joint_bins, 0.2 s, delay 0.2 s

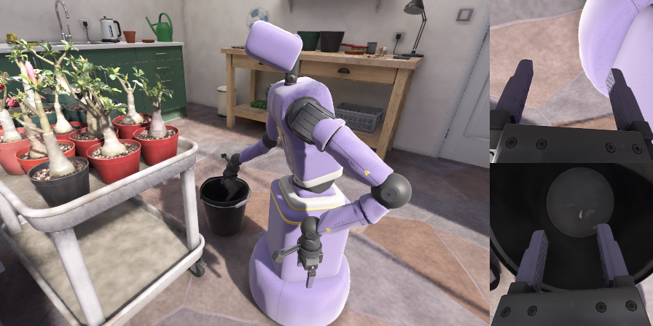R joints 9 27 11 55 10 -32 47, 278 -439 331, 26 -40 -88, -84 -54 0, 46. L joints -41 44 -6 118 19 -52 30, 101 256 399, -1 0 -100, 0 -100 0, 68. Torso joints 68. Camera 381 780 1061, -14 -88 -45, -99 15 2

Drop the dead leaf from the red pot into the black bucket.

107 125 135 168 124 107 135 171 128 128 128 128 128 128 128 255 128
